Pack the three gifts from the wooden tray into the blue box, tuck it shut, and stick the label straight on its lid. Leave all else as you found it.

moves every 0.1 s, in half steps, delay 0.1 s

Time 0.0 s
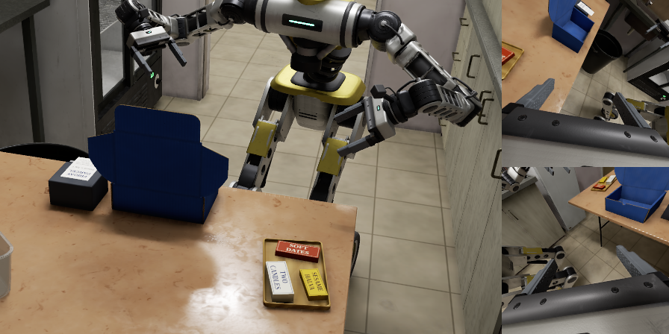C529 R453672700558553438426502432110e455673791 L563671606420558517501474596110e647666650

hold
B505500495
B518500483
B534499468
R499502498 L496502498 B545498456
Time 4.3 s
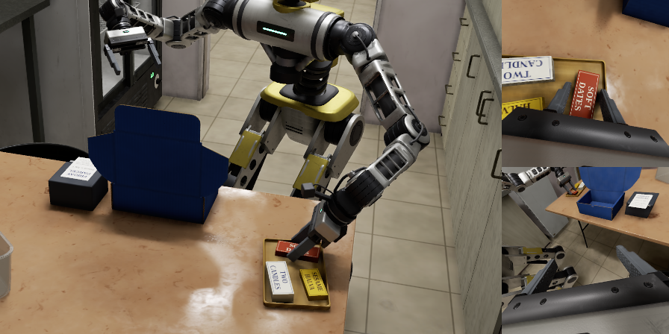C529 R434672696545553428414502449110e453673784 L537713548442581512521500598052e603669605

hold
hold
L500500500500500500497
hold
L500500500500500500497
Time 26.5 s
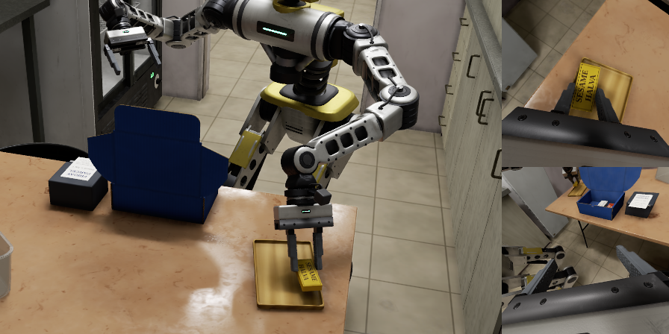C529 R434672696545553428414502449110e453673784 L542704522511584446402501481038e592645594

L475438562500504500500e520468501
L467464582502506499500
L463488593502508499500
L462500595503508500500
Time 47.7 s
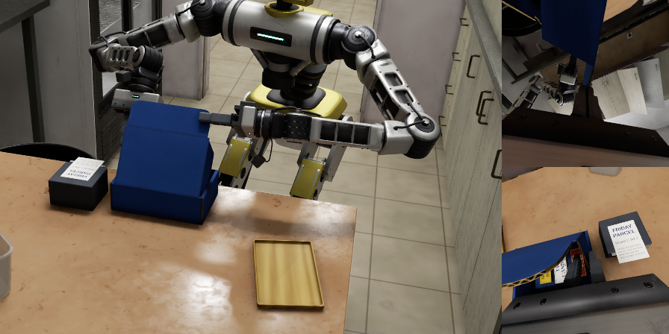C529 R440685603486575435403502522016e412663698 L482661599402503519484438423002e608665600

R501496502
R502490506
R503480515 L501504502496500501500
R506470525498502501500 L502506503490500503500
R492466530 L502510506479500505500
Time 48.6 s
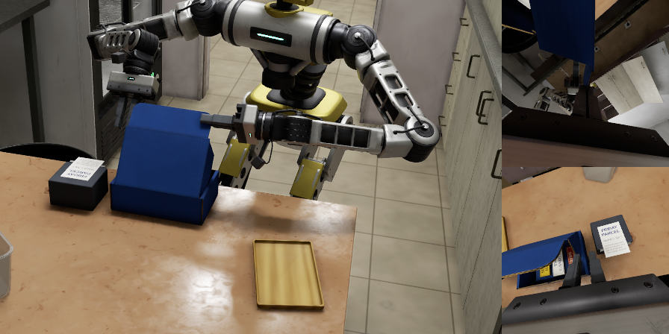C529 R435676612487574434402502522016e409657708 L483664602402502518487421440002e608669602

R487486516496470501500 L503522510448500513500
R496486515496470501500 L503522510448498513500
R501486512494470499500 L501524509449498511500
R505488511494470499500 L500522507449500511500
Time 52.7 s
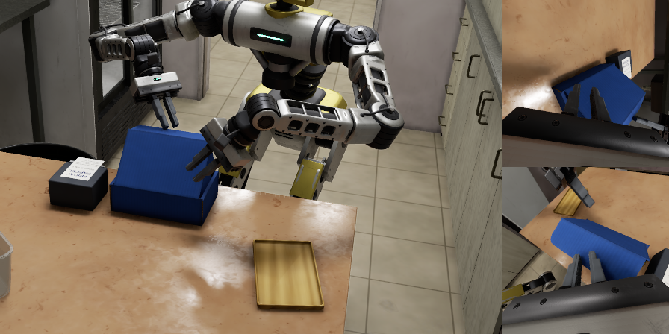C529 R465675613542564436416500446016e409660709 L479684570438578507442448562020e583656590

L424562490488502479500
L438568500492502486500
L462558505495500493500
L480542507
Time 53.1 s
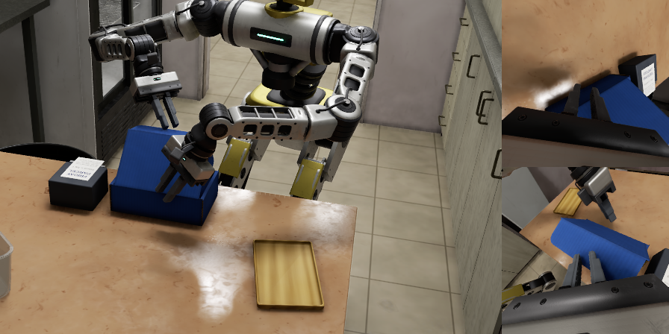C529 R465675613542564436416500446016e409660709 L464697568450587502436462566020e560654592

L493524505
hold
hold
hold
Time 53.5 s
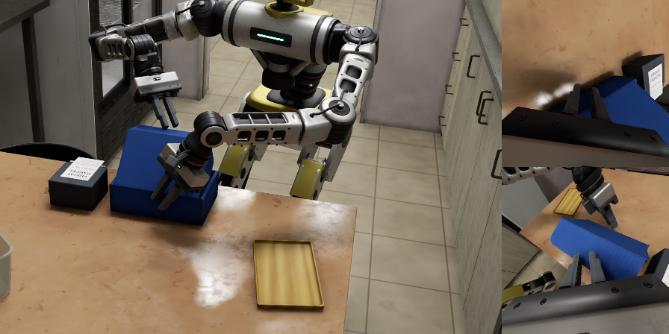C529 R465674613542564436416500446016e409660709 L462701569450587501436462566020e557656593

R500512493 L503500508
R499524488500498500500 L505500514
R499532488 L504502509
R499534488 L500502507
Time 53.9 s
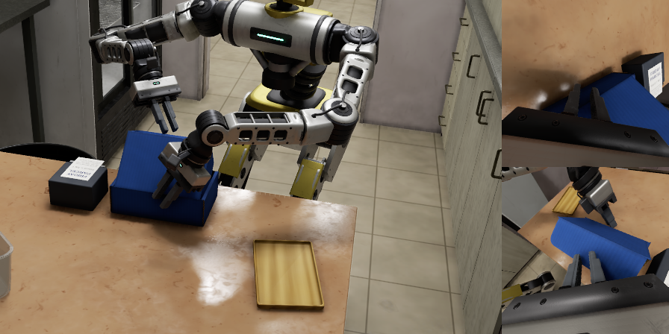C529 R465678611542564436417500445016e410661709 L463701570450587501436462566019e559656593

R499536488
R500538490 L499502506
R500538493
R500538497
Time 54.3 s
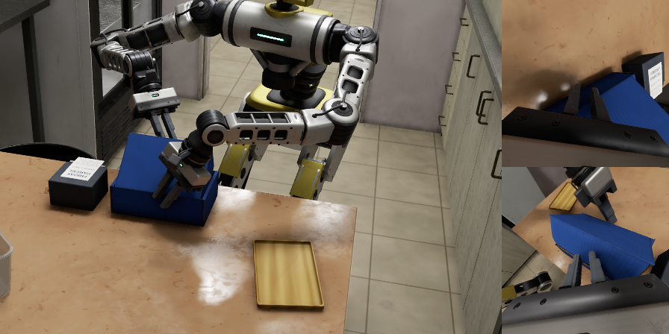C529 R464685610542564436417500445015e411664709 L463701570450587501435462566019e559656593

R502542499
R503542500
R502538503
R502532503
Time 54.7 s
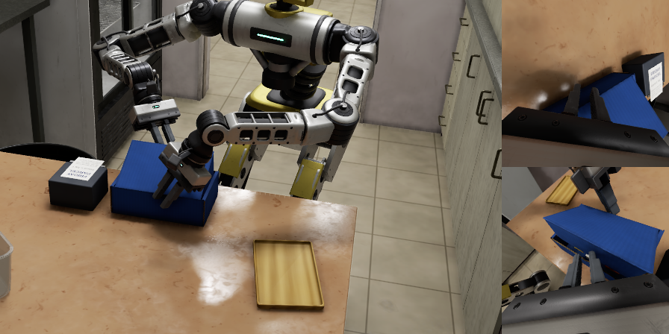C529 R465692610542564436417500445015e412666711 L463701570450587501435462566019e559656593

R500518500
R500508497
Re498496497
hold
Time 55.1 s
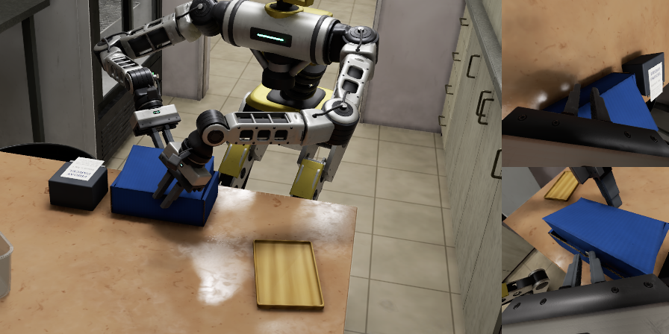C529 R465696611542564436417500445015e412667712 L463701570450587501435462566019e559656593

hold
R503500510 L499502506503502500497
R504500527500502497500 L499500506
R496500530505506489500 L498486501500502500500
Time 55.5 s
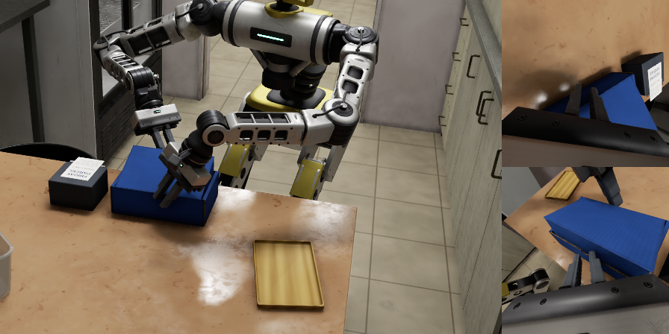C529 R465696613542564436416500445016e412666713 L463701570450586501436461566016e559656593

R486498525509510481500 L497466495497502500500
R474498519512514472500 L497442490491510504500
R465496510513518466500 L497426485481518508500
R463498507515520465500 L496428488475524510500
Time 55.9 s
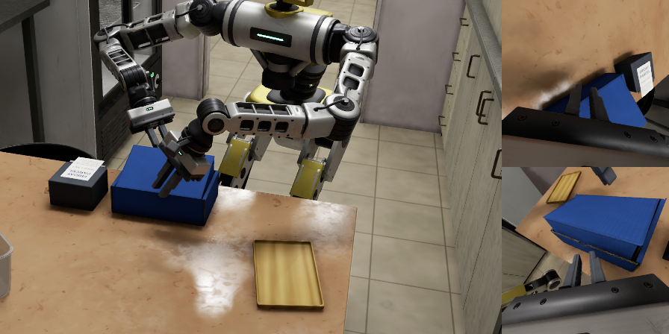C529 R461696618547561437413518453016e411663720 L463692569448585500440464571016e559653592

R462498505516520464500 L496438498472528512500
R462498505516520464500 L503454515471530511500
R462496505516520464500 L510470535471530511500
R463498507516518464500 L518490563472528512500
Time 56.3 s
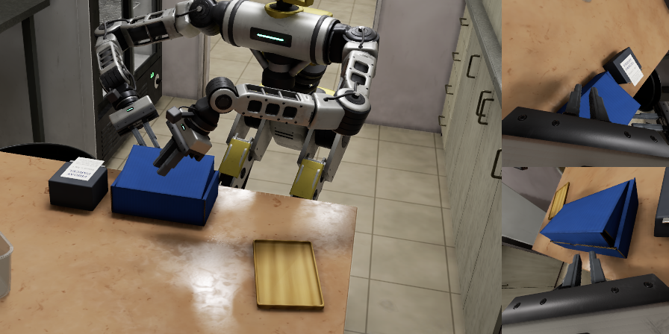C529 R453695619553556436416546471016e411660725 L463679571441580494460477589016e564648590

R463498507516518464500 L525510587474526511500
R462498505516520464500 L528518598475526510500
R462498505516520464500 L527520596477524509500
R462496505516520464500 L521532578483518507500
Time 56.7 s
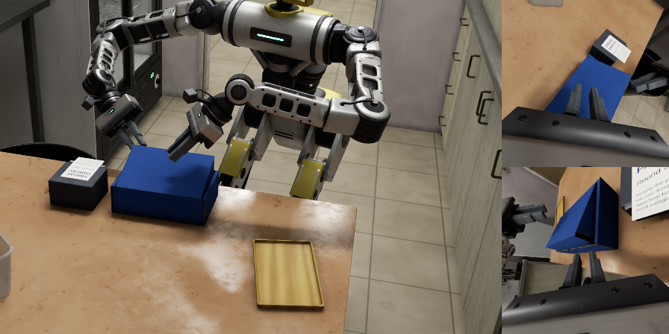C529 R444694620558548435430571490016e411659728 L468681589432573490480494598016e575652589

R462498505516520464500 L513548557491510504500
R461498503516520464500 L507560534
R460498506516520464500 L504560519
R460496506516520464500 L504552512
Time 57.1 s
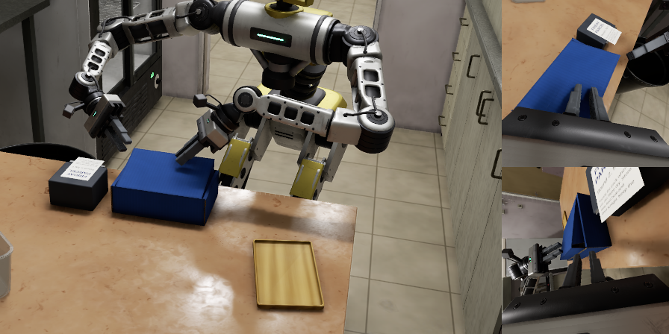C529 R435694621560540431452587509016e411659730 L471691600430570490486500599016e579659591

R459498505516520464500 L502534506
R459498505516520464500 L498518501
R461498503515518465500 L500506500
R463498504514518468500 L500494500
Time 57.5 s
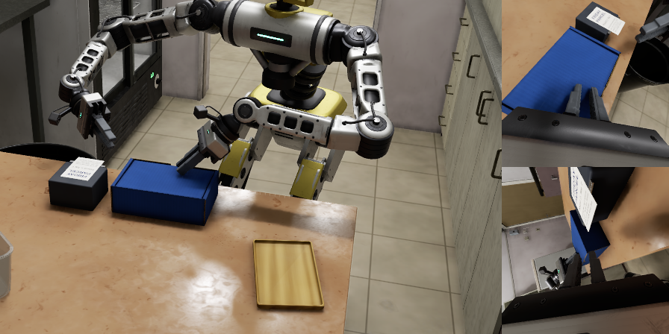C529 R426693623560532426480595526016e412659731 L471697601430570490486500599016e580663593

R468498503514516471500 L502480499
R472498502510514476500 L505460487
R477500502508510480500 L512452469
R487500502505506489500 L523460447e532464490
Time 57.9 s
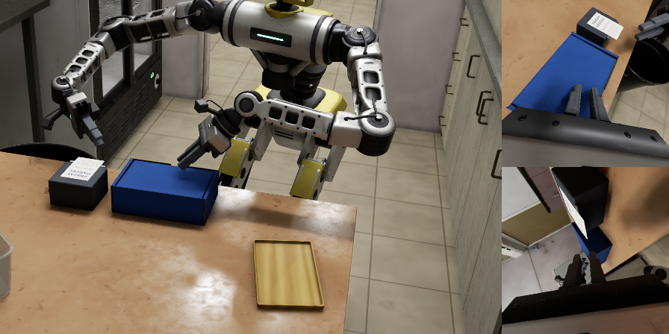C529 R419693623557527422504593535016e412659731 L472691599430571490486500599016e580661592

L532476431
L532486428
L526490437
L519492454
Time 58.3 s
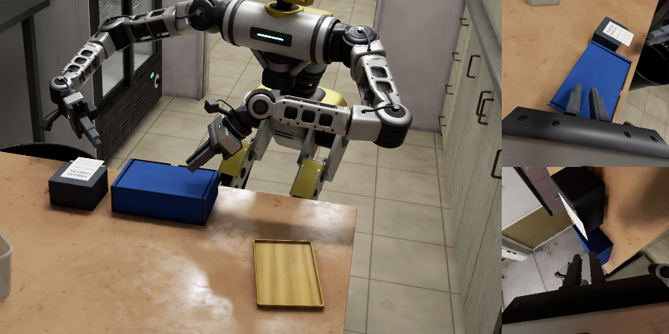C529 R418693623557526422507593537016e412659731 L478686585430571490486500599016e588655590

L514496471
L507498485
hold
hold
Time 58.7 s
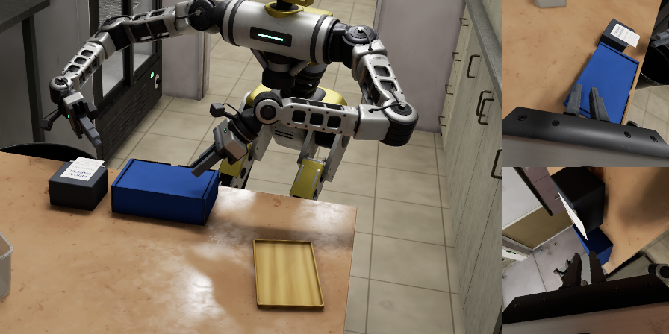C529 R418693623557526422507593537016e412659731 L481685580430571490486500599016e591654590

hold
R498508487502500499517
R495514472 L500500500
R490518455
R490518448
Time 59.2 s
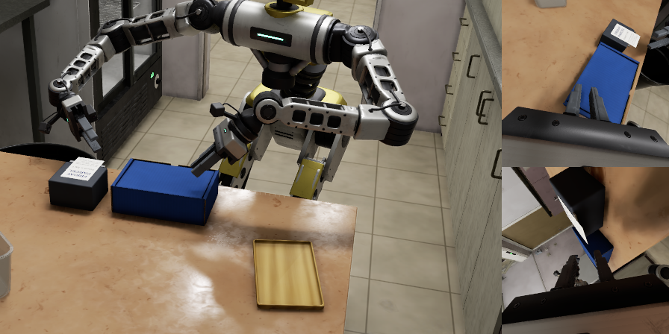C529 R418694620557527422508593537033e412661728 L481685580430571490486500599016e591654590

R492512454
R493506466
R494502482
hold
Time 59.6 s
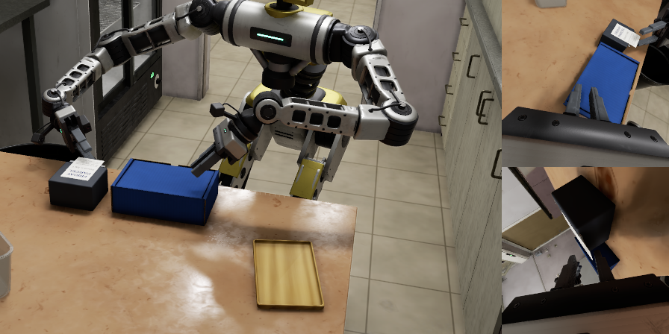C529 R416697611557527422508593537033e413667718 L481685580430571490486500599016e591654590

hold
hold
hold
R500500500500500500467 L500500500500500500484
hold
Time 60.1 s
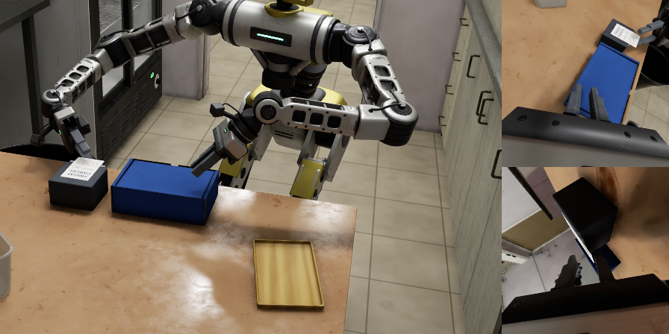C529 R416697610557527422508593537032e413667718 L481685580430571490486500599011e591654590

hold
hold
R502494499
R500480497
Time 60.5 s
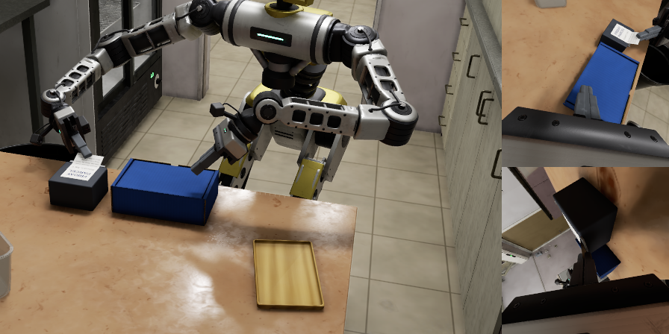C529 R416697610557527422507593537000e413667718 L481685580430571490486500599000e591654590

R500460497
R500446500498498501500
R507434503
R522424504
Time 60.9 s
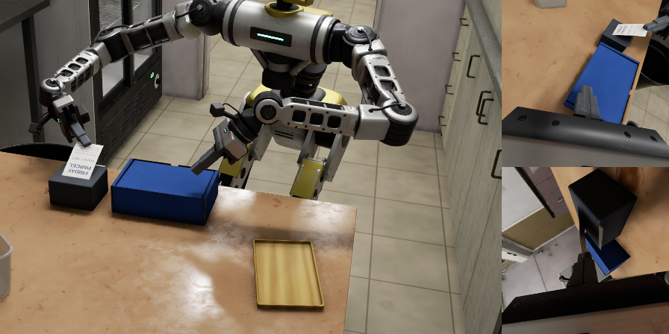C529 R416687610557527422507593537000e411664719 L481685580430571490486500599000e591654590

R548438498
R575472488
R593496478499498498500
R599502474
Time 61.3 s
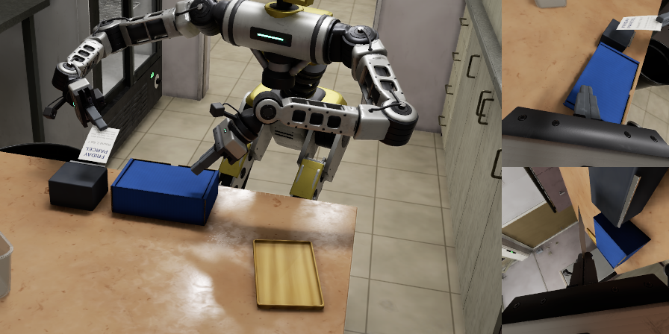C529 R429677609557527422507593537000e410658722 L481685580430571490486500599000e591654590

R599504474
R597504475500498500500
R594506477
R590504478
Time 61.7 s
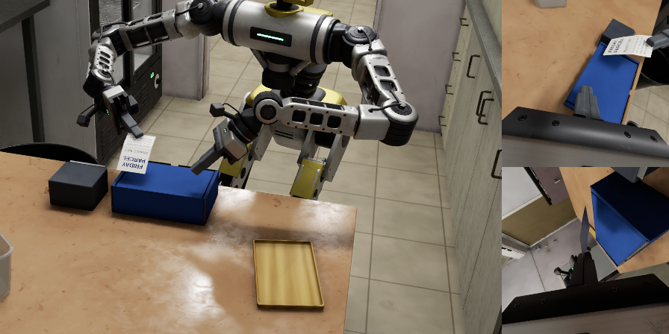C529 R450678603558526423506593536000e410661718 L481685580430571490486500599000e591654590

R573502482
R550502487500498500500
R530502494
hold
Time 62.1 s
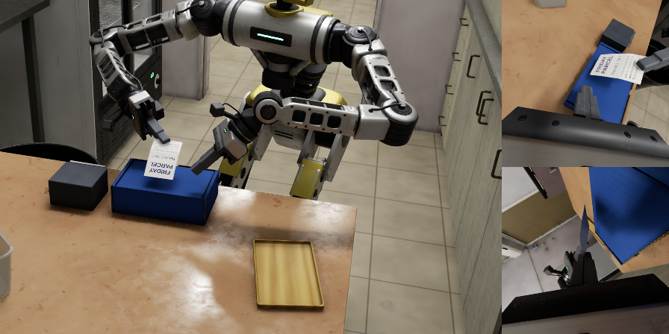C529 R465679600559526424506593536000e410661711 L481685580430571490486500599000e591654590

hold
hold
hold
R500518500
R500536503
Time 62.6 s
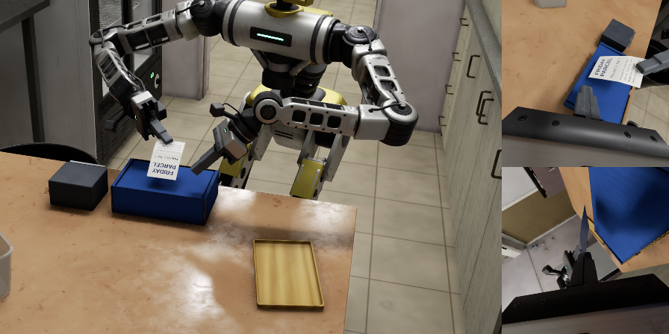C529 R465679600559526424506593536000e410661710 L481685580430571490486500599000e591654590

R501548504
R500550507503502500500 L498502501
R500544507 L485506503
R503534508500500500500 L469512508
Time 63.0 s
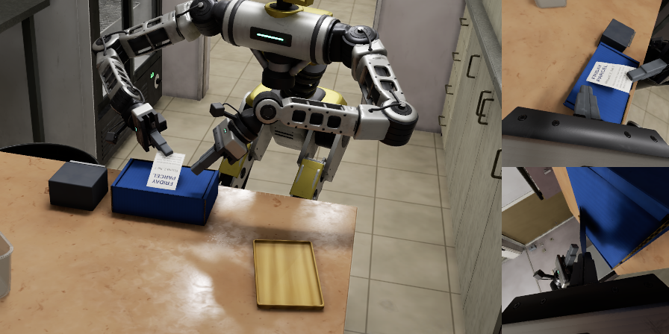C529 R465688601559527423507593537000e412666711 L481686580430571490486500599000e591654590

R501520504 L444520515
L429526521
L433530520
L450532513500498500500
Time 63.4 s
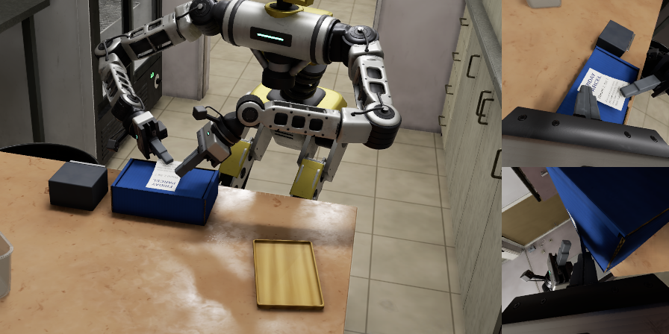C529 R466693601559527423507593537000e413669712 L470690583430571490486500599000e580656590

L475532506
L492528503
L500518500
hold
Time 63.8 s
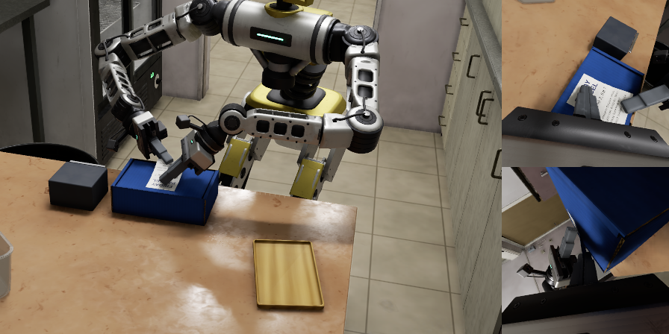C529 R466693601559527423507593537000e413669712 L463696584430571490486500599000e573660592

L502506499500500500500
hold
R500500500500500500512
hold
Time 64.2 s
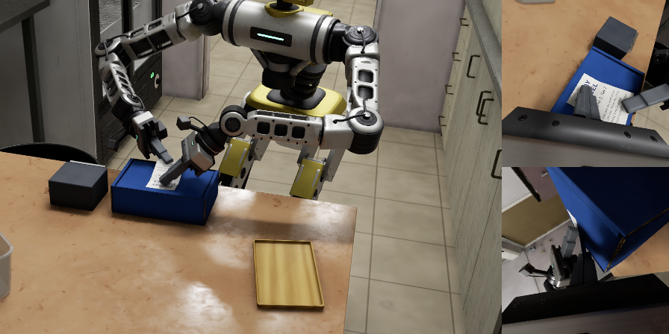C529 R466693601558527423507593537000e413669712 L463696584430570490486500599000e574660592

hold
hold
R501500502
R503500510
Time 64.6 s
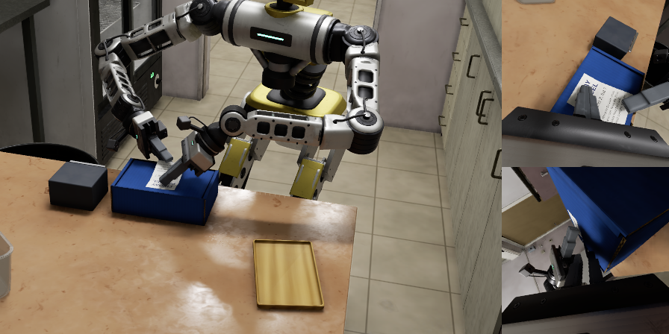C529 R466693602558527423506593537012e413668712 L463696585429570490486500599000e574660592

R503498522
R502488540
R499480554 L502504499
R497474558 L502494499
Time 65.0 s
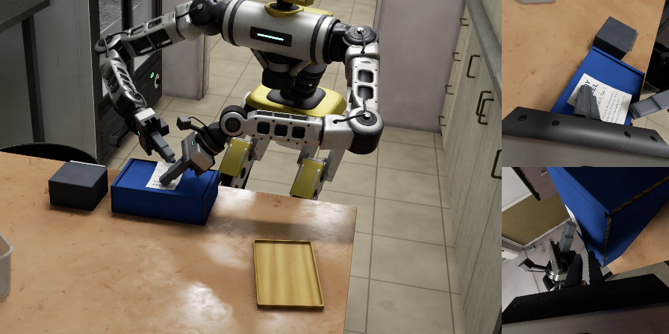C529 R466692607558527423506593537012e412666717 L463696585429570490486500599000e574660592

R497472554 L502484503e501486494
R498476543 L506482533e507490495
R498484528 L512494558e507502500
R499492513 L508512543
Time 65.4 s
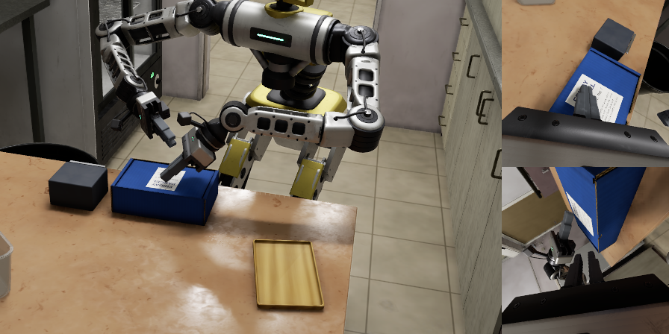C529 R465686618558527423506593537012e411659728 L463694587430571490486500599000e574659591

L503524515
L500520503
L500504500
L500494500
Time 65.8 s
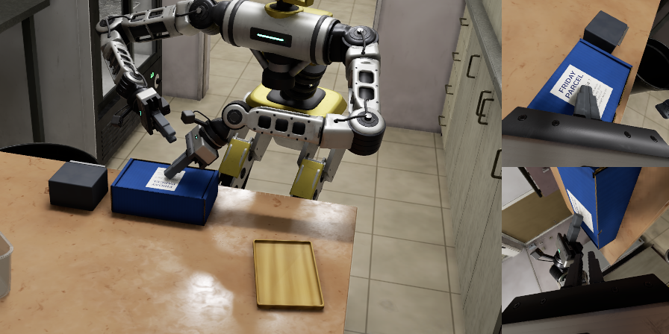C529 R465685620558527423506593537012e411657730 L464697593430570490486500599000e575661592

L502484506
L504482534
L509494557
L507512544
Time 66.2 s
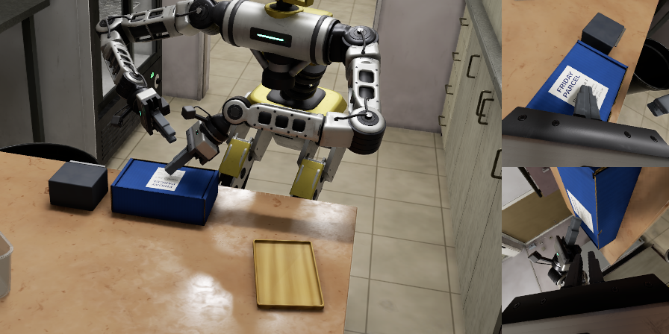C529 R465685620558527423506593537012e411658730 L465694596430571490486500599000e575660592

L503524515
L501520502
L500504500
L500494500
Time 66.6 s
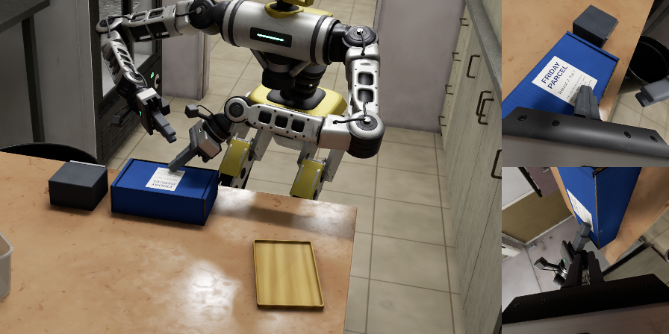C529 R465685620558527423506593537012e411658730 L466697602430570490486500599000e575663593

L500486500
L500484500
hold
hold
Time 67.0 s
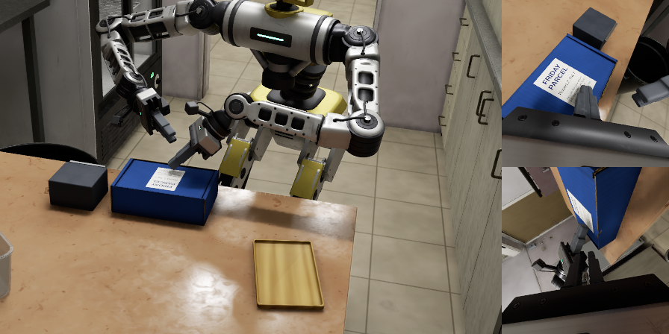C529 R465685620558527423506593537012e411658730 L466695602430571490486500599000e575662592

hold
R498496501500500500540 L500488500500500500540
R498490504500500500540 L502472499500500500540
R496484505500500500540 L510452500500500500540
